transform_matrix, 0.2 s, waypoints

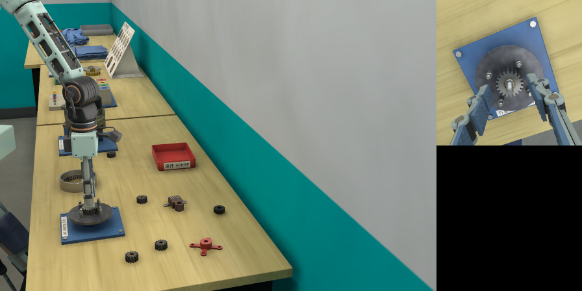R 433 -103 873, 0 -1 -100, 30 -95 1, 53. Base. Camera 921 -1327 1486, -11 93 -35, 99 12 1
matrix: 0.954 0.300 0.002 0.433 0.300 -0.954 -0.011 -0.103 -0.001 0.011 -1.000 0.873; gripper: 0.053
base: 0.000 0.000 0.000

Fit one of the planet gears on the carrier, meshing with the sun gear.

matrix: 0.964 0.266 0.001 0.441 0.266 -0.964 -0.002 -0.091 0.000 0.002 -1.000 0.909
